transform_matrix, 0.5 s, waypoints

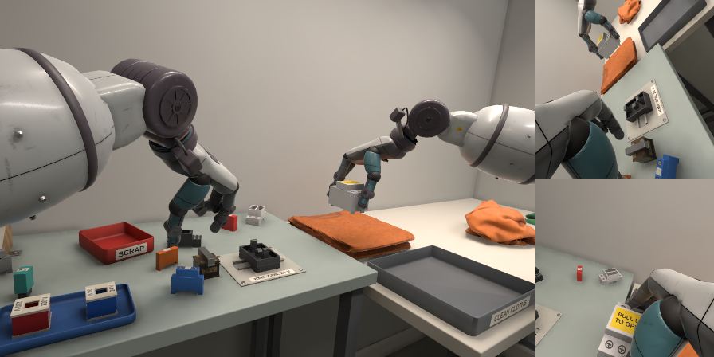R 765 -331 135, 1 35 -94, 100 0 1, 77, tips 22 10 154, 28 111 158, 6 104 154. L 727 69 109, 35 11 -93, -32 95 -1, 44, tips 21 -14 153, 21 -102 155, 9 -55 92. Base. Camera 215 243 301, 84 -51 -18, -51 -86 6
right matrix: 0.000 1.000 0.011 0.765 0.938 -0.003 0.347 -0.331 0.347 0.010 -0.938 0.135; gripper: 0.077; thumb: 0.022 0.010 0.154; index: 0.028 0.111 0.158; middle: 0.006 0.104 0.154
left matrix: -0.882 -0.317 0.348 0.727 -0.299 0.948 0.105 0.069 -0.363 -0.011 -0.932 0.109; gripper: 0.044; thumb: 0.021 -0.014 0.153; index: 0.021 -0.102 0.155; middle: 0.009 -0.055 0.092
base: 0.000 0.000 0.000

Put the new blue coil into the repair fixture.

right matrix: 0.000 1.000 0.011 0.764 0.938 -0.004 0.346 -0.331 0.346 0.010 -0.938 0.136; gripper: 0.063; thumb: 0.025 0.055 0.145; index: 0.028 0.099 0.158; middle: 0.006 0.089 0.152
left matrix: -0.572 -0.787 0.230 0.719 -0.740 0.616 0.269 0.130 -0.353 -0.016 -0.935 0.107; gripper: 0.045
